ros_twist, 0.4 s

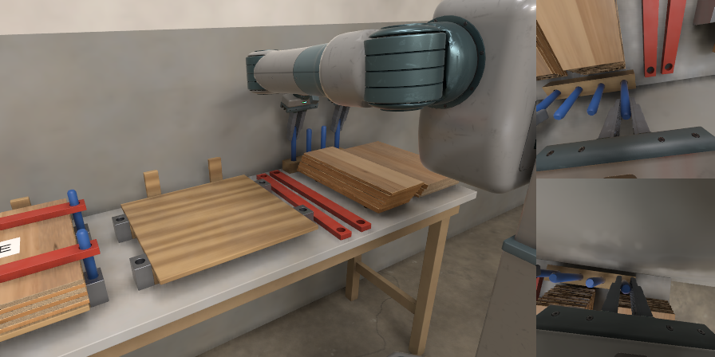R 790 -263 131, 31 0 -95, 0 -100 0, 19. L 788 -53 133, 31 0 -95, -1 100 0, 19. Base. Camera -303 685 524, 80 -46 -39, -51 -86 -2

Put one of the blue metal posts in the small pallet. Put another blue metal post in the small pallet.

right_twist: {linear: {x: -0.006, y: 0.014, z: 0.202}, angular: {x: 0.00, y: 0.00, z: 0.00}}
right_gripper: {position: 0.000}
left_twist: {linear: {x: -0.091, y: 0.157, z: 0.071}, angular: {x: 0.00, y: 0.00, z: 0.00}}
left_gripper: {position: 0.000}
cmd_vel: {linear: {x: 0.000, y: 0.000}, angular: {z: 0.000}}
